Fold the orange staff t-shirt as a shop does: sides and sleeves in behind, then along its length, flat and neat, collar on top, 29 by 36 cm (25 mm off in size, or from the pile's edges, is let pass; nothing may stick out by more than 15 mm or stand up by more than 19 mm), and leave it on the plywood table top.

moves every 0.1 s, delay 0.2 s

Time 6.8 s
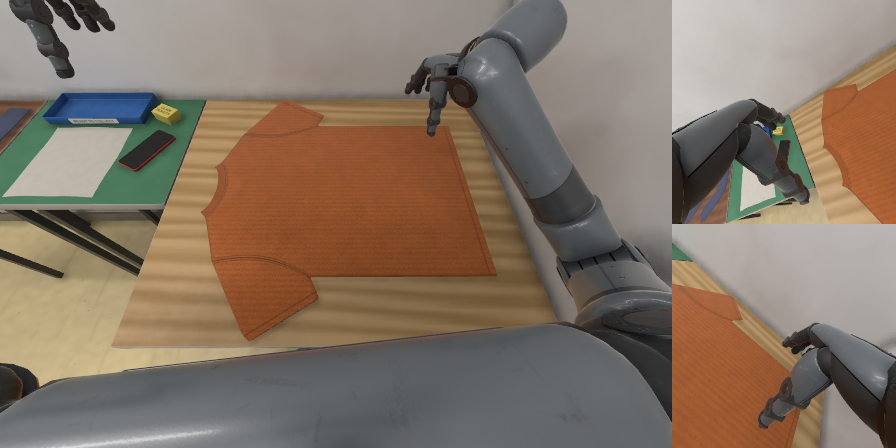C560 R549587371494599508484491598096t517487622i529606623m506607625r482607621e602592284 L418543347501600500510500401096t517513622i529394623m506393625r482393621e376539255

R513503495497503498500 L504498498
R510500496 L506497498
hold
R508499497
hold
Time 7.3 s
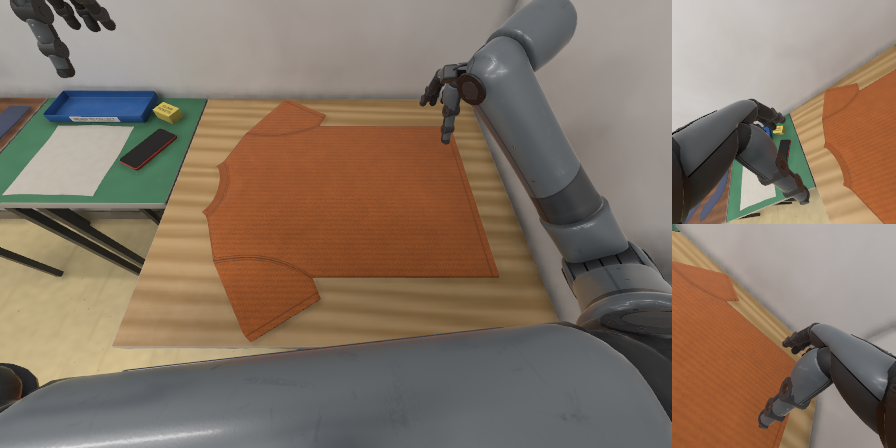C560 R556590368500600500490500599096t517487622i529606623m506607625r482607621e604592282 L419544347501600500510500401096t517513622i529394623m506393625r482393621e378539255

hold
Re491507501
Re478518503
Re469523505
R496501502e466521506 L496501500
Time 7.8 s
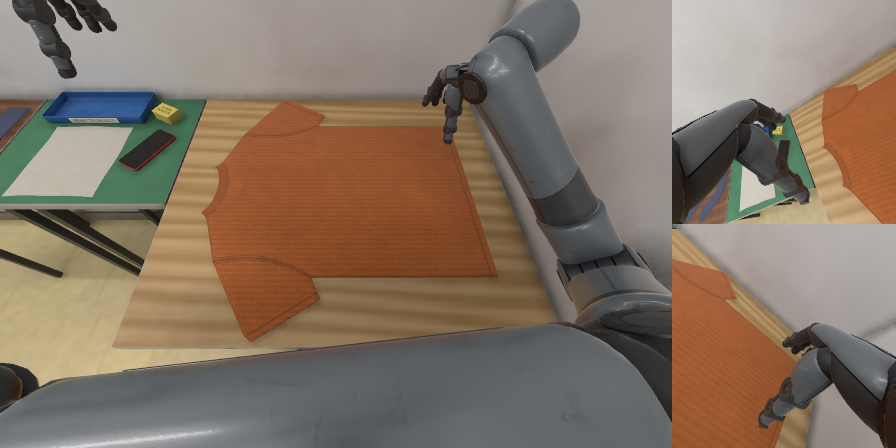C560 R557590368500600500490500600096t517487622i529606623m506607625r482607621e601593283 L419543347501600500510500401096t517513622i529394623m506393625r482393621e376539256

R492501504e464518507 L493502501
R495500502e463515506 L496501499
Re463513505
Re464511504
R502500499e473507503 L501499500
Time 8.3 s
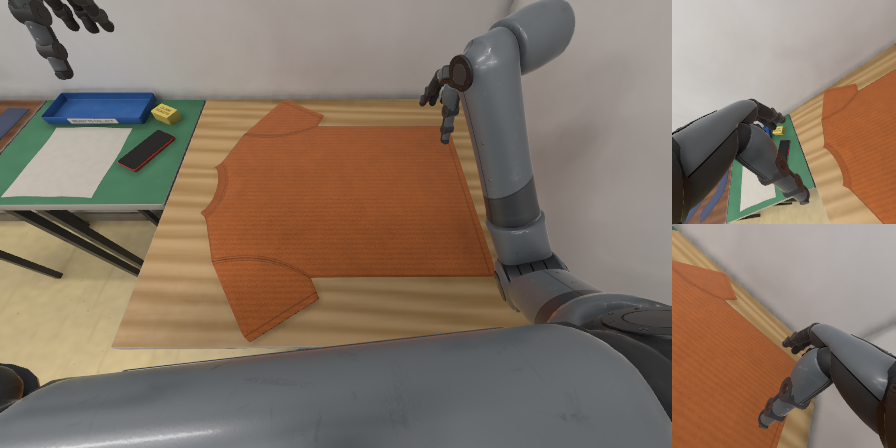C560 R556590369500600500490500599096t517487622i529606623m506607625r482607621e583605285 L418544347501600500510500401096t517513622i529394623m506393625r482393621e377539255

Re488502501 L500500501
R501500500 L501500501
hold
hold
L500500500
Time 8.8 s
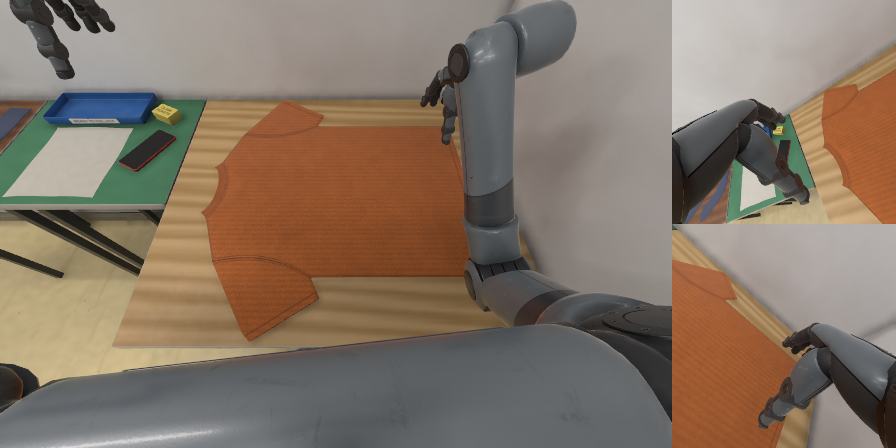C560 R556590368500600500490500599096t517487622i529606623m506607625r482607621e572608286 L418543347501600500510500401096t517513622i529394623m506393625r482393621e376539255

B496500498
B487500494
B474500487
B462501481
B452501476
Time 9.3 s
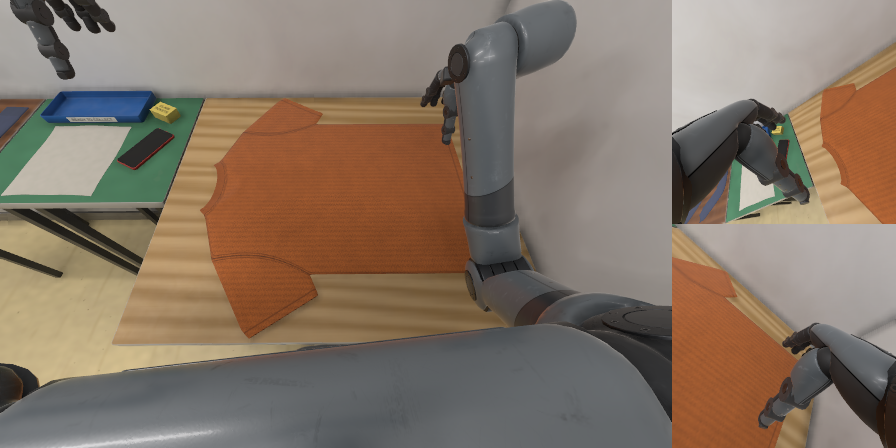C560 R557590368500600500490500599096t517487622i529606623m506607625r482607621e572608286 L418544347501600500510499401096t517513622i529394623m506393625r482393621e376539255

L502497496 B444501474
B440502473
R500499499 B438502471
L500500500 B440502472
B445501476
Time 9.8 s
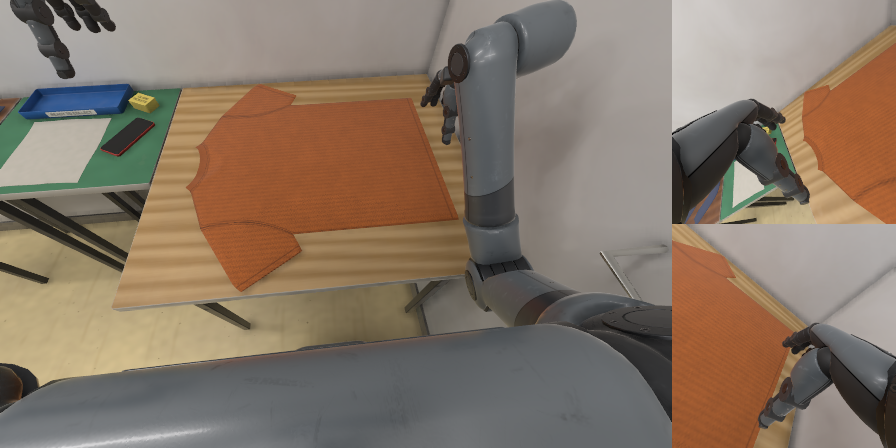C560 R556590368500600500490500599096t517487622i529606623m506607625r482607621e570608291 L418543347501600500510500401096t517513622i529394623m506393625r482393621e375539257

B451501479
R498501502 B460501482
L498502502 B472501487
B484500494
hold
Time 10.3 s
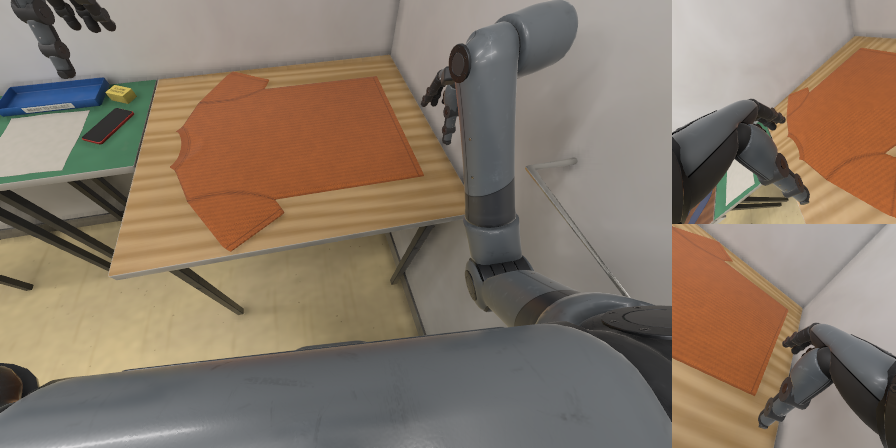C560 R556589369500600501490499599096t517487622i529606623m506607625r482607621e571608289 L418543347501600500510500401096t517513622i529394623m506393625r482393621e376539258

hold
hold
hold
hold
R500499499
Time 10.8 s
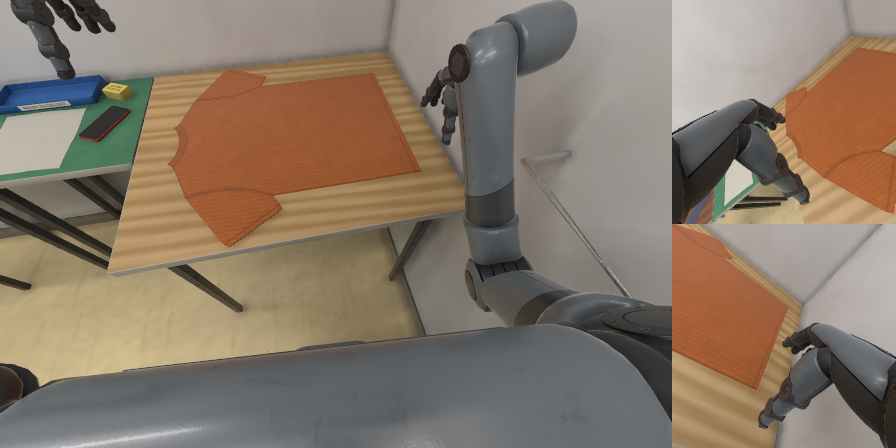C560 R556590368500600500490500599096t517487622i529606623m506607625r482607621e572608286 L418544347501600500510500401096t517513622i529394623m506393625r482393621e376539255

hold
hold
hold
hold
R500504501t500505501i500496501m500495500r500495500 L504509497500498500500t500496501i500504501m500505500r500505500
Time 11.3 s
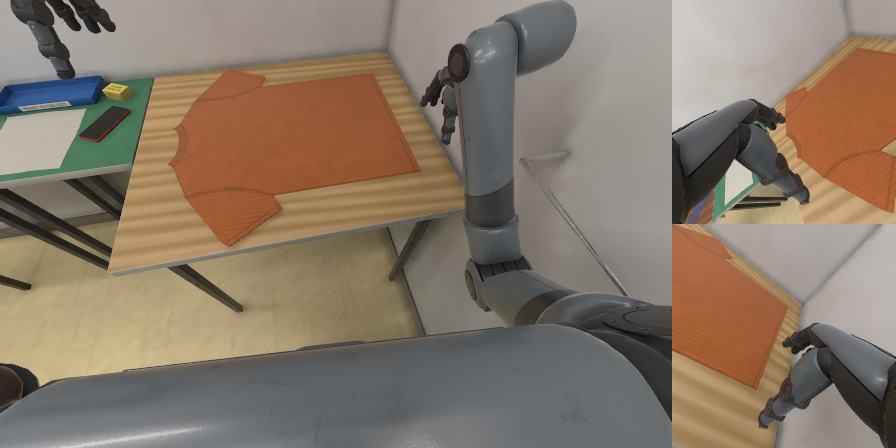C560 R556590368500600500490500599096t517487622i529606623m506607625r482607621e572608286 L418544347501600500510500401096t517513622i529394623m506393625r482393621e376539255

R500508504t500510502i499490501m500489500r501490500 L507520496500495500500t500490502i499510501m500511500r501511500
R500511505t500511501i499489501m500488500r501488500 L509527496500494500500t500490501i499511501m500512500r501512500
R500513506t500512500i499488500m500488500r501488500 L511530496500493500500t500488500i499512500m500512500r501512500
R500514507t500511500i499489500m500488500r501488500 L513533494500492500500t500489500i499511500m500512500r501512500
R500515507500499500500t500512500i499489500m500488500r501488500 L514536494500491500500t500488500i499511500m500512500r501512500
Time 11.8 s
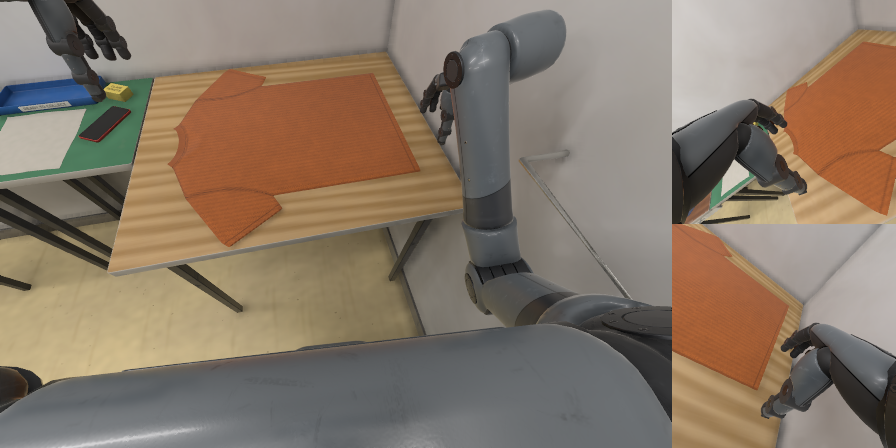C560 R556594370500600500490500599081t517498624i528595625m506595625r483595621e572608285 L421553345501600500518500402081t517502624i528405625m506405625r483405621e376540253

R500516507t500514500i499489500m500488500r501488500 L515539494500491500500t500486500i499511500m500512500r501512500
R499517508t500513500i499489500m500488500r501489500 L516541493500491500500t500488500i499511500m500512500r501511500
R499518508t500507500i500497500m500498500r500495500 L516542493500490500500t500497500i500502500m500501500r500505500
R500517508t500498500i500499500m500499500 L516543493500490500500t501487498i499507499m500504499r500504500
R500517508t500501500i500497500m500497500r500498500 L516543492500490500500t500498500i500503500m500503500
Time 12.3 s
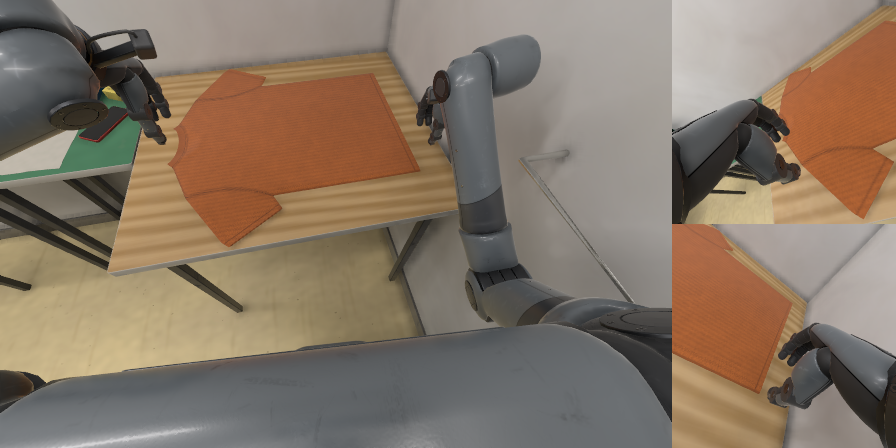C560 R556603374500600500489500599043t517517624i526577625m506577625r485577621e572610283 L429574342500600500535500406044t517484624i526423625m506423625r485423621e375546254

R499518508500499500500t500509498i499492499m500495499 L516543492500490500500i500502500m500501500
R499518508t500501500i500498500m500498500 L516543493500490500500t500490498i499507499m500504499
R500517508t500506499i500496499m500498499 L516542493500490500500t500501500i500501500m500501500
R500516508t500498500i500502500m500500501 L515540493500491500500i500499500e511525512
R500515507t500498500 L514537494500491501500e510523511
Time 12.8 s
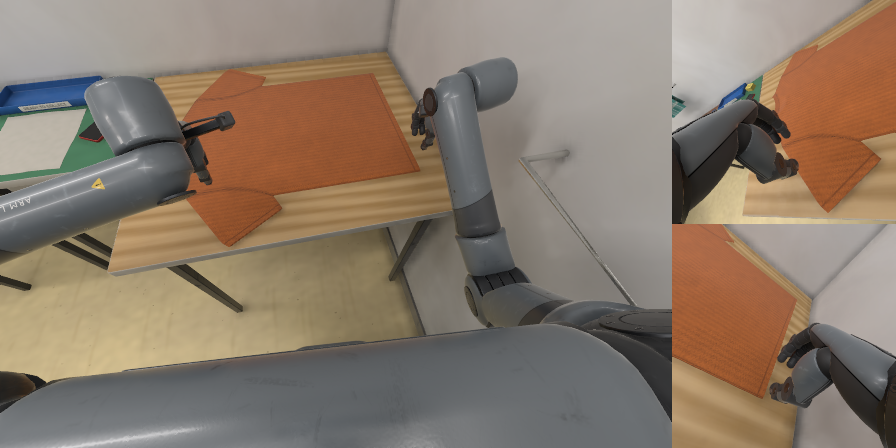C560 R556612379500600500488500599036t517521623i526573625m506574624r485575621e572611281 L438598338501600500553500415031t517475623i526429624m506426624r485426621e378560260

R500514506 L513534494500492501500e511522510
R500513505 L512531495500493500500
R499511505501499500500 L510527495500494500500
R499509504m500500499 L508522496500495500500
R500505502 L504512498500497500500
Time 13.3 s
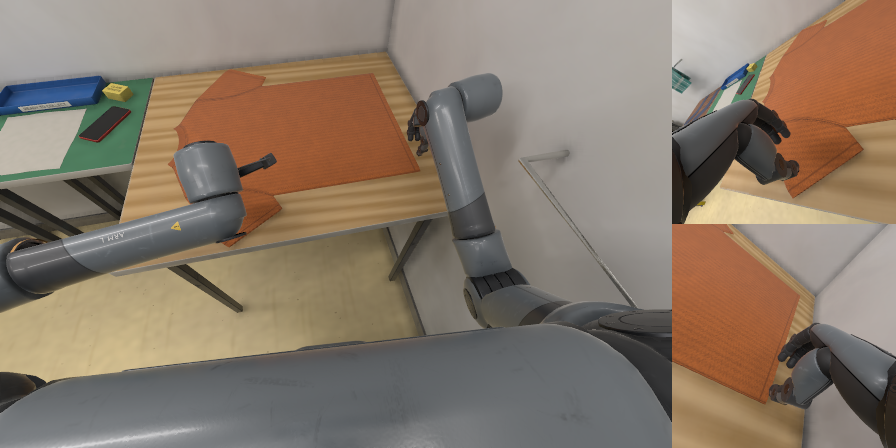C560 R556620383500600500488500599038t517519623i526574624m506574625r485574621e571611280 L445618335500600500566500425038t517481623i526426624m506426624r485426621e385573266

L501504499
hold
hold
R500506500 L500506500
R500513500500499500500 L500513501500499500500
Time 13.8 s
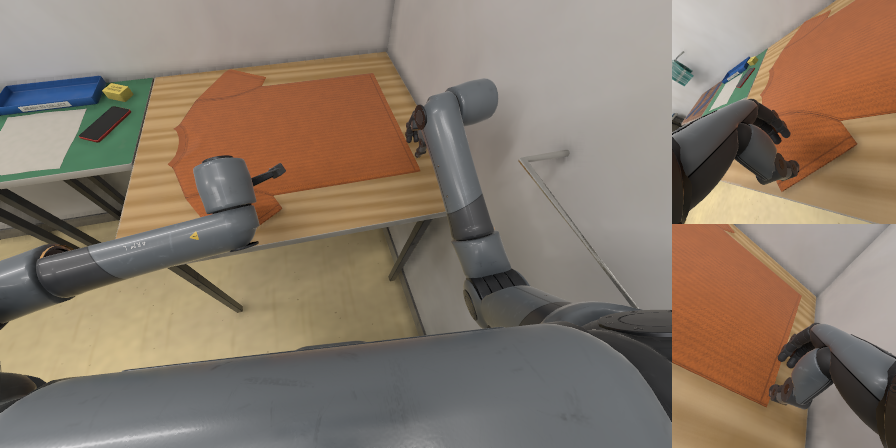C560 R556622384500600500487500599038t517519623i526574624m506574624r485574621e571612280 L446622334500600500569500427038t517481623i526426624m506426624r485426621e387578267

R500518499500498500500 L499518501
R500520499500498500500 L499520500
R500519499 L499518500
R500515500500499500500 L499514500500499500500
R500508500 L499509500
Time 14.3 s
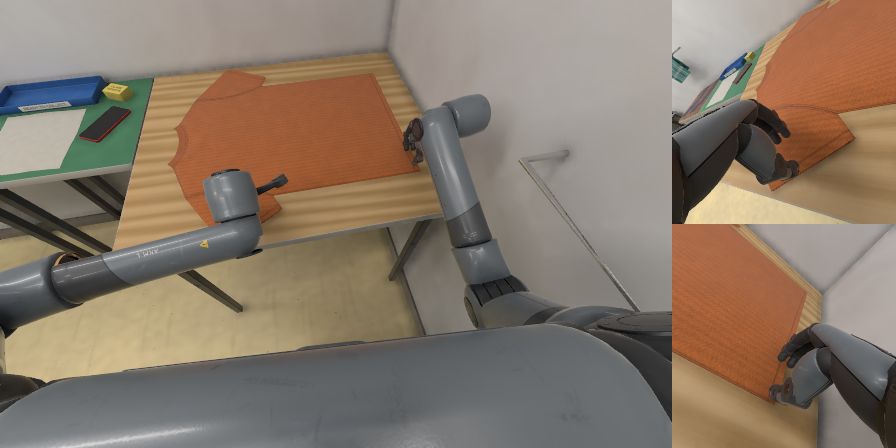C560 R556631383500600500485500599038t517519623i526574624m506574624r485574621e571613277 L446631334500600500569500428038t517481623i526426624m506426624r485426621e388580266

hold
hold
hold
R500501500 L500500500
R500503500 L500502500
R500503500 L501503500
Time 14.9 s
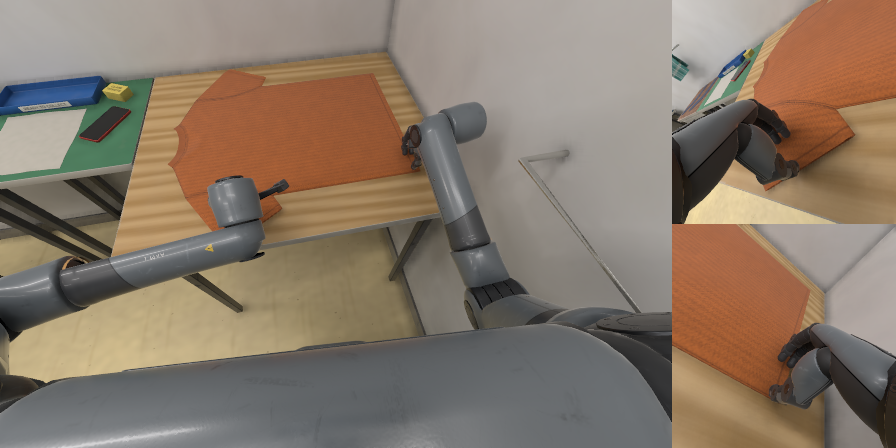C560 R556634383500600500484500599038t517519623i526574624m506574624r485574621e571613276 L446634334500600500570500428038t517481623i526426624m506426624r485426621e389582265

R500503500 L501503500
R500503500 L500503500
R500503500 L499503500
R500503499 L500503500
R500504499 L500503500
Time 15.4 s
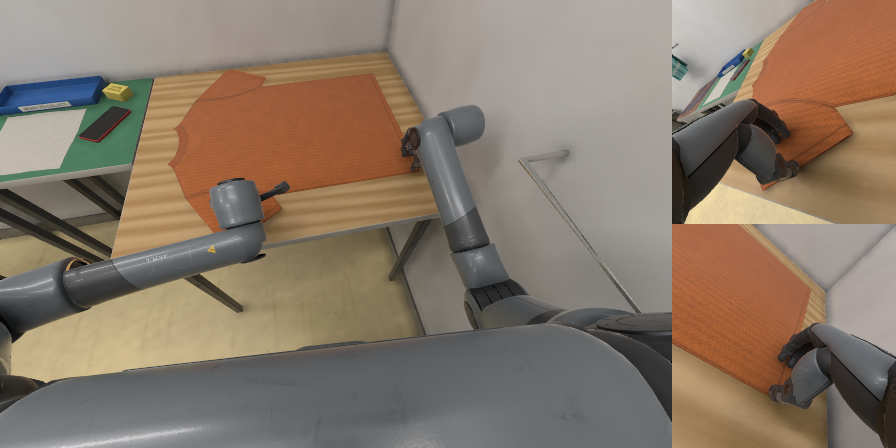C560 R556635384500600500484500599038t517519623i526574624m506574624r485574621e571614275 L446635334500600500570500428038t517481623i526426624m506426624r485426621e389583265

R500503500 L500503500
R500504500 L500504500
Rr500498500
Rt500504500i500498500r500495500 Li500499500
Rt500508499i500496500m500498500 Lt499500500
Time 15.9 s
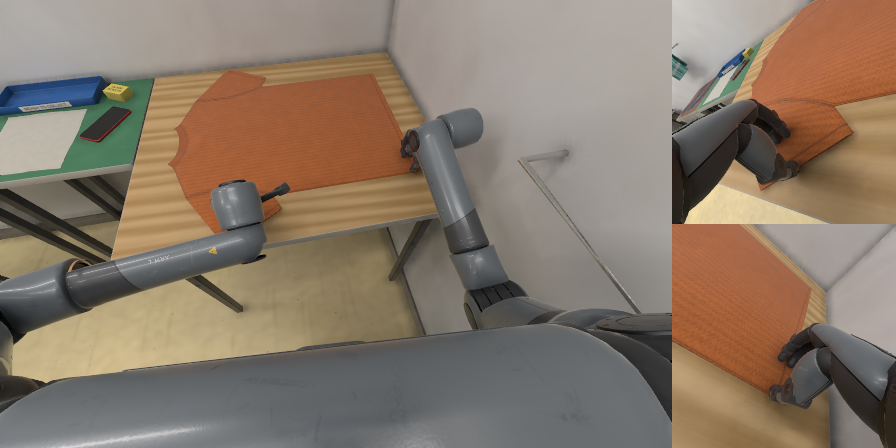C560 R556637384500600501484499599038t517519623i526574624m506574624r485574621e571614275 L446636335500600500570500429037t517481623i526427624m506426624r485426621e389583266

R500504500t501510499i500495500
Rt500507499m500498500r500498500 Li500499501
Rt500502500m500498500r500497500 Lt500500501m500499501
Rt500499501r500497500
Rt500498501
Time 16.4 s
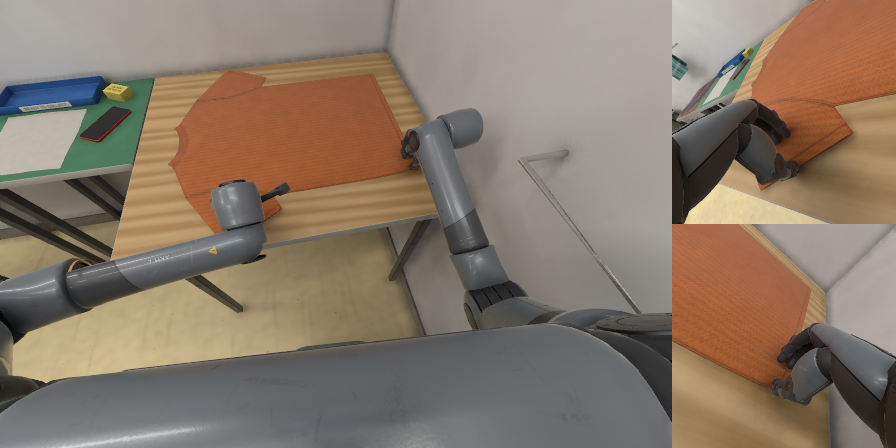C560 R556637384500600501484499599027t517528622i526571625m506572624r485569621e571614275 L446636335500600500570500429037t517481623i526427625m506426624r485426621e389583265

Rt500506499i500494499m500496500r500498500 Lt500495500i499506500m500505500r500505500
Rt501518495i499487497m500493499 Lt500494500
Rt503528489i499482495m500490498r500498500 Li499507500m500506500r500505500
R501504500t503524490i499484495m500491498r500497500 Lt500494500i499507500m500506500r500505500
Ri499489496m500493498r500496500 L500503499t500494500i499507500m500506500r500505500
R500504500t502515494i499488497m500494499r500496500 Lt500494499i499508499m500506499r500505500
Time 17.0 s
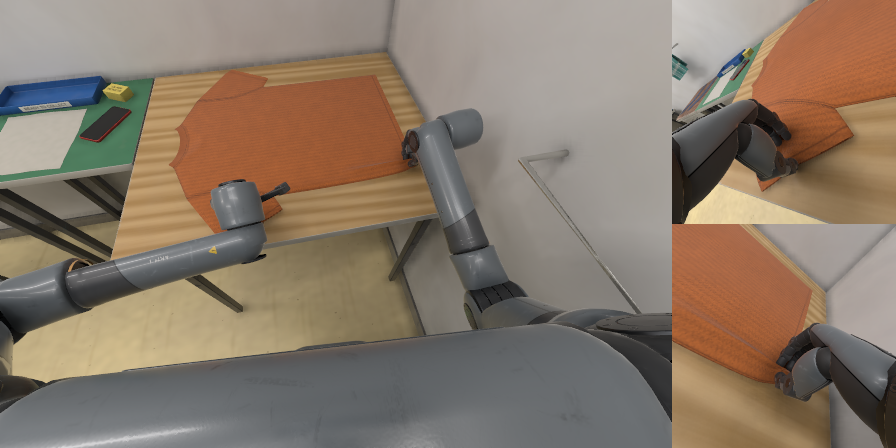C560 R556637384500600501484499599003t518543619i525560622m506564622r486565621e571614275 L446636335500600500570500429029t516476624i525431625m506431625r485431621e389583265

Rt502516493i499487496m500493499r500497500 Lt500494499i499508499m500506499r500505500
Ri499486496r500497500 Lt501495500i499507500m500505500r500505500
Rt503518492i499485495m500491498r500497500 L500504500i499506500m500504500r500505500
Rr500497500 Lt500496500i499507499m500504500r500505500
Rt503520491i499485494m500491497 Lt500495500i499508499m500505500r500506500
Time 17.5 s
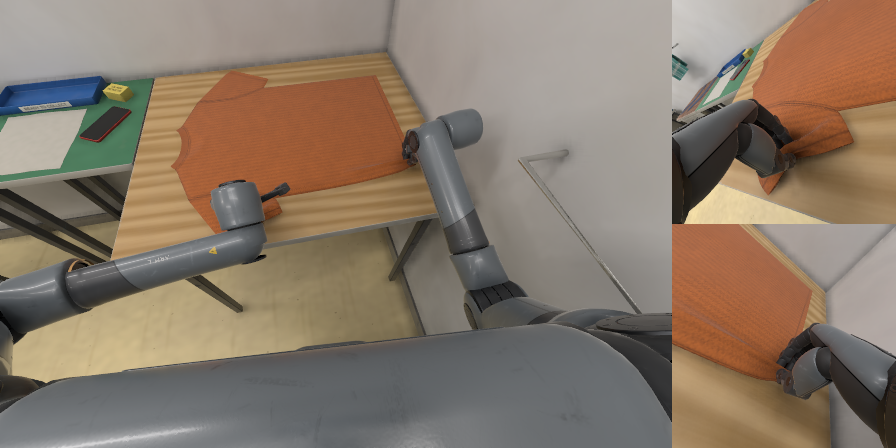C560 R556637384500600501484499599001t518544619i525560623m506562623r486560621e571614275 L446636335500600500570501429011t516468623i525441625m506440624r486439621e389583266

R501504500i499484494r500498500 Lt500494500m500505500r500506500
Rm500491497 Lt500494500i499506499m500505500r501506500
Rt503521490 Lt500493499i500503499m500505500r501506500
Ri499483494m500490497r500499500 Lt500498499m500506500r500505500
Ri499482493r500499500 Lm500506499
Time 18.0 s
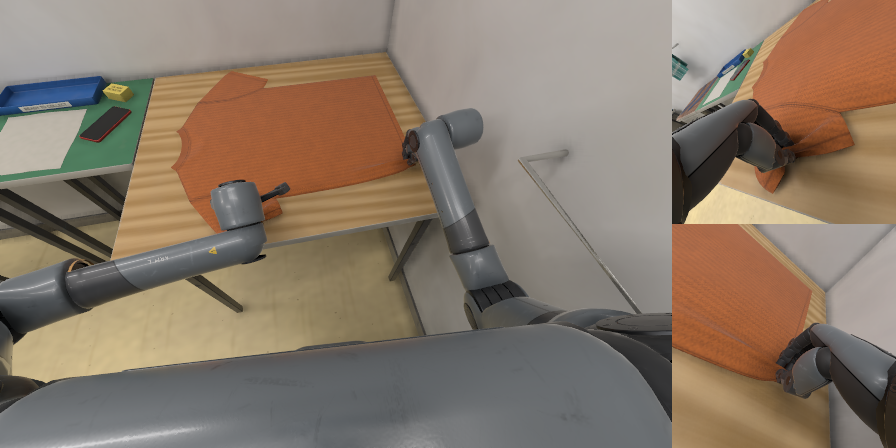C560 R556637384500600501484499599000t518543620i525560624m506561624r487556621e571614275 L446636335500600500570501429001t516464625i524447626m506446625r487447621e389583266

Rt503522489m500490496r500499500 L500504499t502482494i499510496m500504497
Rm500490496r500499500 Lt504469488i499516493m500506495
Rr500499500 Lt505460482i498521490m500509494
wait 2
L499503500500500500500
hold
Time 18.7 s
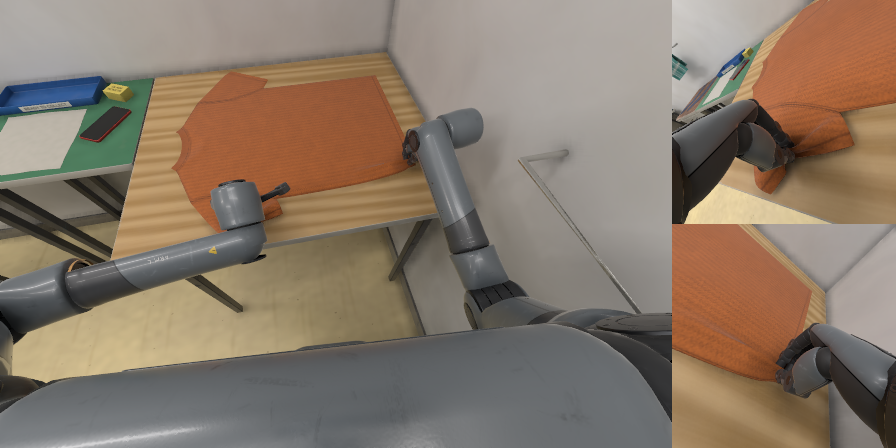C560 R556636384500600501484499599000t518543620i525559624m506560624r487554621e571614275 L446636335500600500570500428000t516463624i524448625m506449624r487452621e389583265

L500504500
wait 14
R500501499499500499500 L499500500
R501498498 L499497499
R501494497499500498500m500490496 L500494498
R501490496500500497500i498482493 L500491497
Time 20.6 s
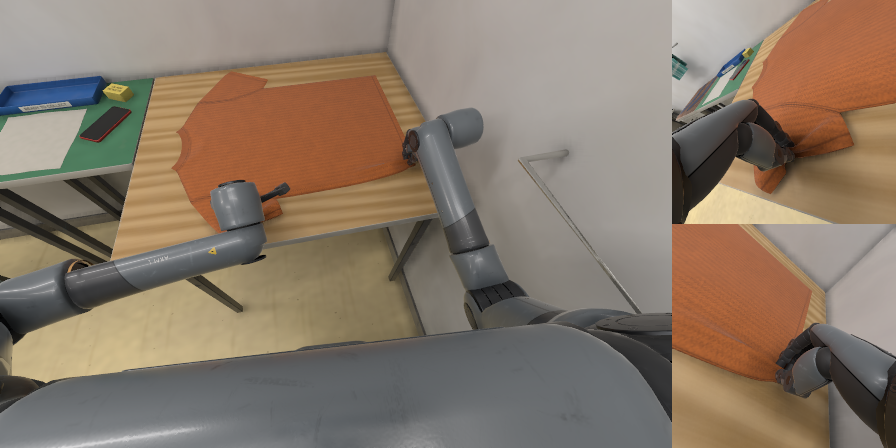C560 R556636384501600501484499599000t518543620i525559624m506560624r487554621e571614275 L446636335500600500570500428000t516463624i524448625m506448624r487452621e389583265

R500488497500500497500t503523489r500499500 L500489496
R500489497500500497500 L501490496499500500500
R500491497i498481492m500489495 L501492498
R500493498500500499500t503524488r500499500 L500493499
R500496499499500499500 L500496499
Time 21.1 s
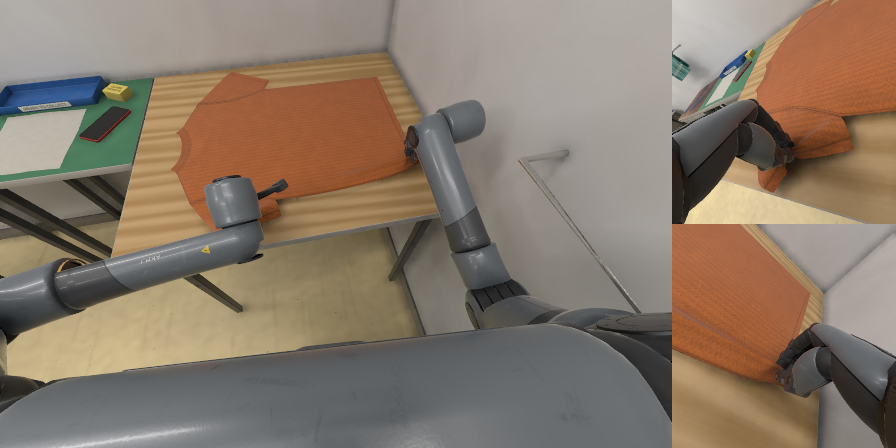C560 R556631382505600500484501599000t518543621i525559625m506560625r487554621e572614275 L446631333500600500570500428000t516463624i524448625m506448624r487452621e388582265

L500499499
hold
hold
hold
R499500496 L499500497
R498500493 L497500493
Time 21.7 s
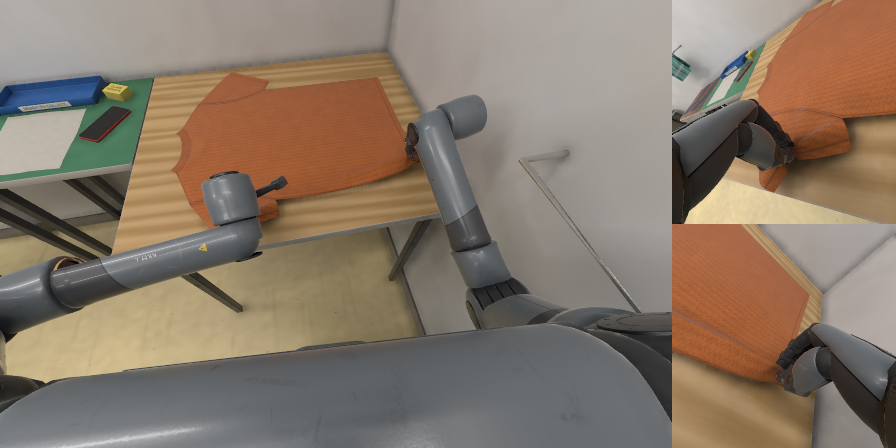C560 R556630381507600500484501599000t518543621i525560625m506560625r487553621e572613276 L446629332500600499570500428000t516463624i524448625m506448624r487452621e388581265

R496500491 L496500490
R495500489 L497500489500501500500
R496500488 L496500489
R496500488 L495500487
R495500487 L495501486500501500500
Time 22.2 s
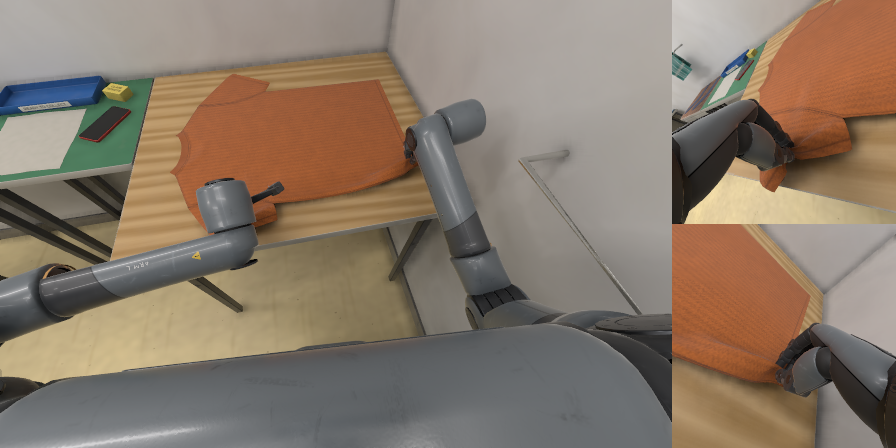C560 R555630377507600500484501599000t518543621i525560625m506560625r487553621e572615273 L445630329500600499569500428000t516463624i524448625m506448624r487452621e386581262

R495501486 L495501486e492491490
R494500486 L495500486
R494500486 L495500487
R495500486 L495501487499501499500e497505481
R495500487 L496500487e502517474
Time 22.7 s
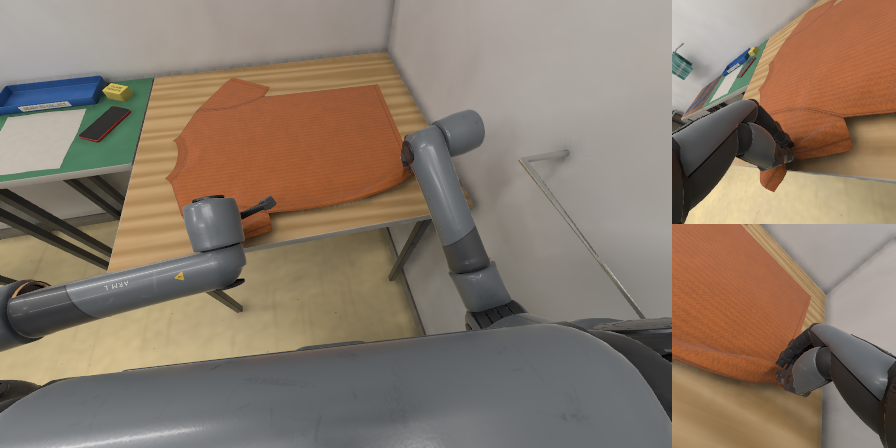C560 R552630370507600500484501599000t518543621i525560625m506560625r487553621e571617267 L442630321500600500568500427000t516463624i524448625m506448624r487452621e382577256

R495500488 L497500488500501500500e509528469
R496501489 L496500489e515535464
R497500491 L496501490e517532466
R497500492 L496501492e515524473
L497500495e509513485
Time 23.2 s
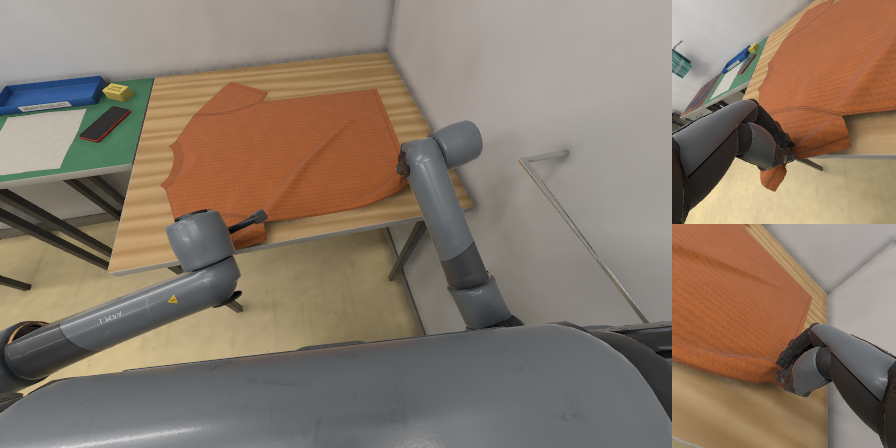C560 R549630363507600500484501599000t518543621i525560625m506560625r487553621e570618261 L440630315501600499567499426000t516463624i524448625m506448624r487452621e385587241

L499500498
R500500500
hold
hold
hold
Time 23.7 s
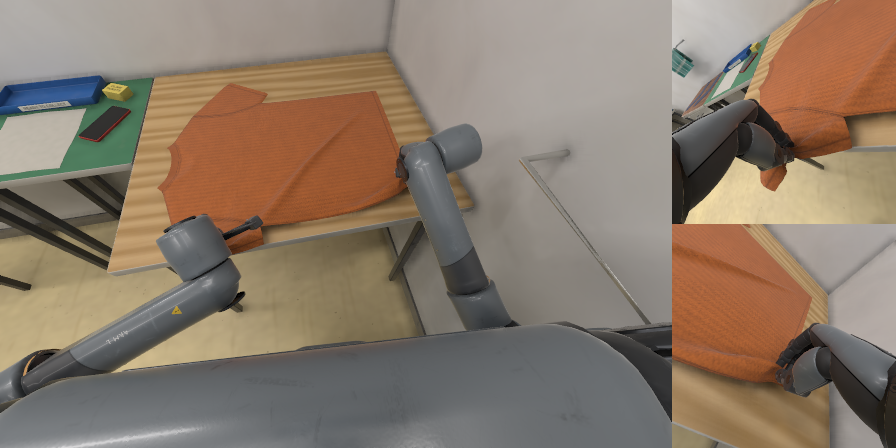C560 R548630361507600500484501599000t518543621i525560625m506560625r487553621e570619259 L438630312500600499567499426000t516463624i524448625m506448624r487452621e389594233

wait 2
R502500499501500499500
R504501499 L501500500
R506501498500501498500
R507500498500501497500 L502500500
R507500498500501497500 L502500500500501500500
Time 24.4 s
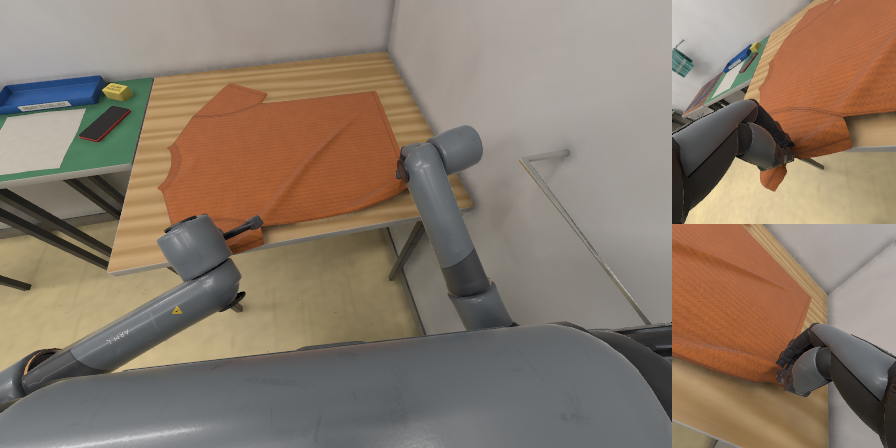C560 R549630361508600500484501599000t518543621i525560625m506560625r487553621e571619259 L439630313500600499567499426000t516463624i524448625m506448624r487452621e389594234

R507500497500501497500
R507500497501501497500 L501500500
R507500498501501498500 L502500500
R506501498500501498500 L502500501500501500500
R505501498500501498500
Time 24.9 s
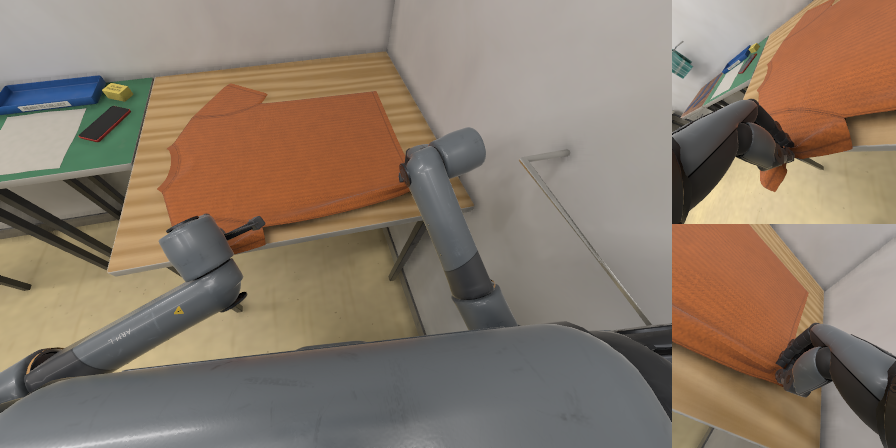C560 R553630359513599501486501599000t518543621i525560625m506560625r487553621e572619257 L439630313500600499567499425000t516463624i524448625m506448624r487452621e389594234

hold
hold
hold
hold
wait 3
R500499501499500500500 L500494502500501501500e503503502
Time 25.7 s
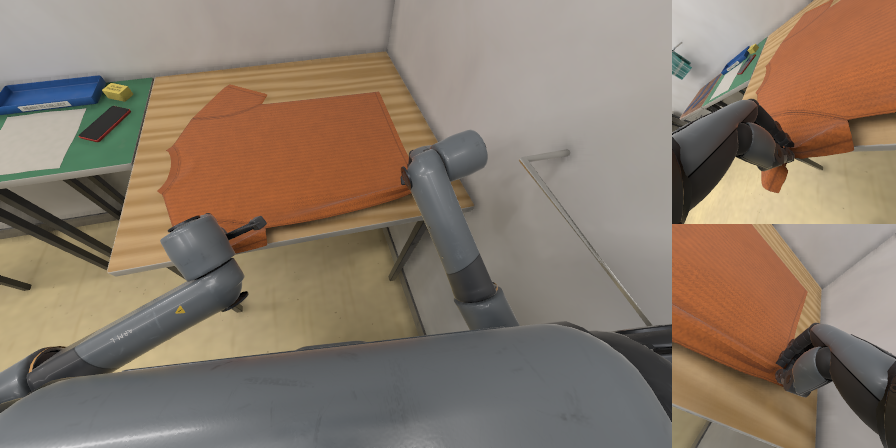C560 R555630359515599501487501599000t518543621i525560625m506560625r487553621e573619256 L440630313500600499566499425000t516463624i524448625m506448624r487452621e390594234

R500497502 L500488505499502502500e506506505
R500496503498500501500 L500485509498503502500e506506509
R500496503497499501500 L500485510498504503500e504504513
R499496504497499500500 L499483512498505503500e502501517
R499495505497500500500 L499482514498506503500
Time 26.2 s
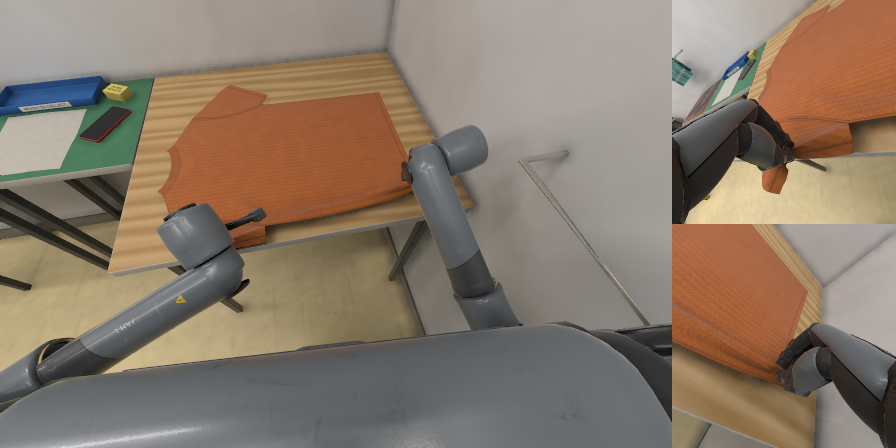C560 R555630360514599498487503599000t518543621i525560625m506560625r487553621e573618258 L440625316497600497563500423000t516463624i524448625m506448624r487452621e391597237

R499495506496500501500 L499482515498506503500
R500496506496499501500 L499482516498507503500
R499496507495499501500 L499482518498507504500
R499496507495500501500 L499482519498507504500
R499495508495500501500 L498484521497508503500
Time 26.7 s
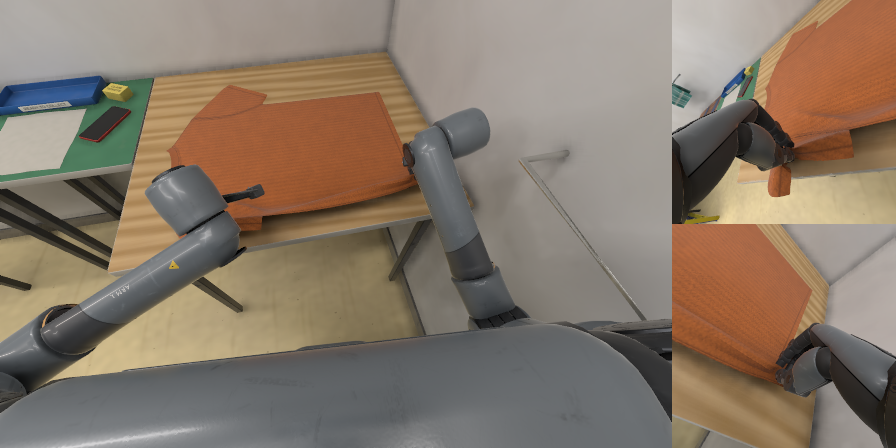C560 R555627362514599491486510598000t518543621i525560625m506560625r487553621e572617265 L439615324491599494553500415000t516463624i524448625m506448624r487452621e392596247

R499495509494500501500 L497485522496509502500
R498496509494500501500 L497487523495509502500
R498497509494500501500 L497487524494509502500
R498497510494500501500 L497488523493509501500
R499496510494500501500 L497490523493509501500
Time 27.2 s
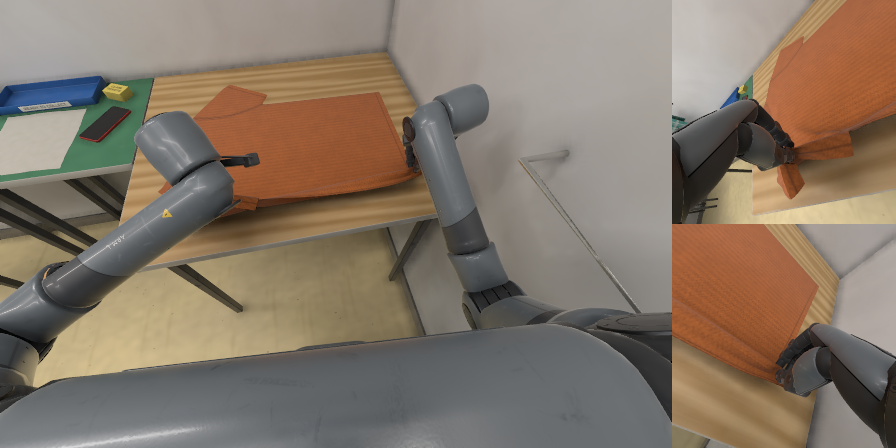C560 R554625367511597481485521597000t518543621i525559625m506560625r487553621e570614275 L437607336484598488539496408000t516463624i524448625m506448624r487452621e393592259

R499497509494500501500 L497491522493509501500e501486520
R498498509495500501500 L498492521493509500500e497481519
R498498508495500501500 L498494519494508500500e496479517
R499498506496500501500 L497496516495506501500e499484514
R500498503 L498497509
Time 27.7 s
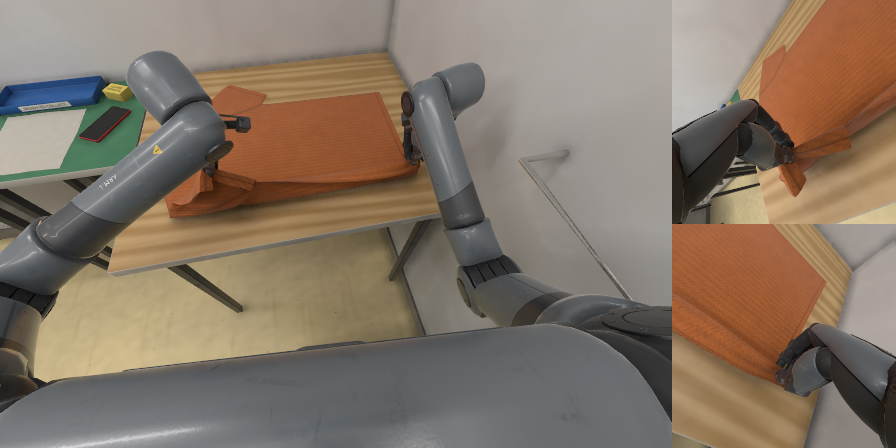C560 R553623372510595470485532594000t518543621i525559625m506560625r487553621e568609285 L436602347480595478523483404000t516463624i524448625m506448624r487452621e394584271

L500499502500501500500
hold
hold
hold
hold
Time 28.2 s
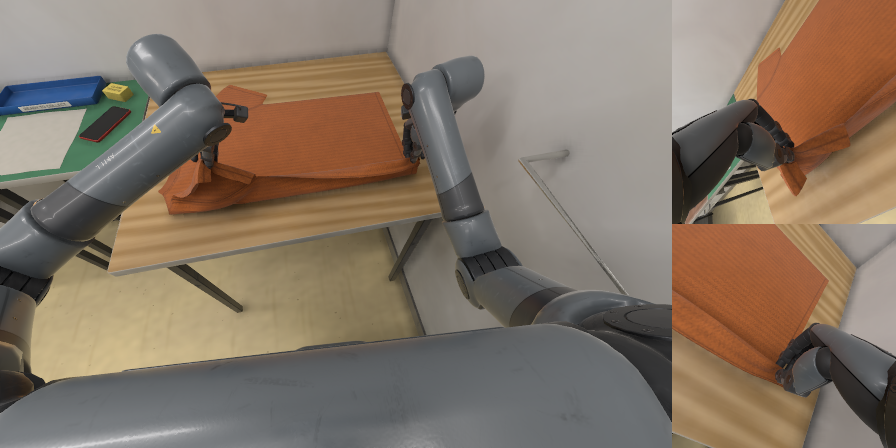C560 R553623373509594467485534593000t518543621i525559625m506560625r487553621e568608288 L435601351478595476519480404000t516463624i524448625m506448624r487452621e393580275

hold
hold
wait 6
R499500502498500500500 L499501506498502499500
R499501505 L498503513496504498500
R499502506497500499500 L497506518496505497500
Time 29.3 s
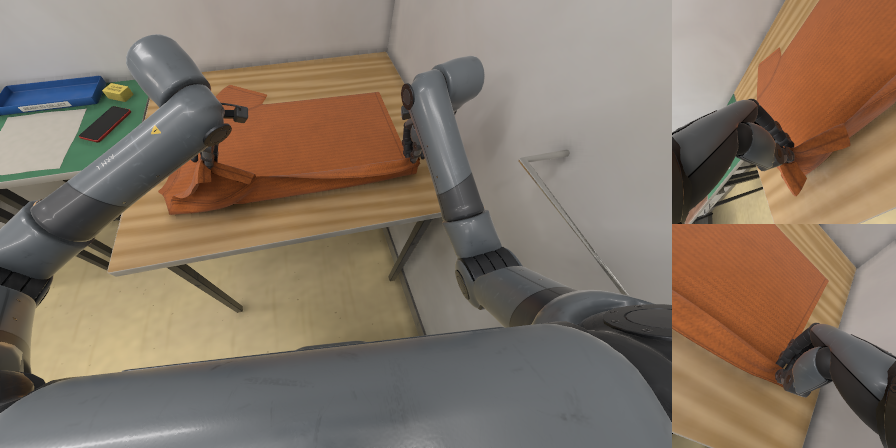C560 R552623373509594467485534593000t518543621i525559625m506560625r487553621e568608288 L435601351478595476519480404000t516463624i524448625m506448624r487452621e393580275

R499502506497499499500 L497507519496506497500
R499502507497499500500 L497508520496507497500
R499503507496500500500 L497509521496507496500
R499502508496500500500 L497511522495507496500
R499503508496500500500 L496512522495507497500
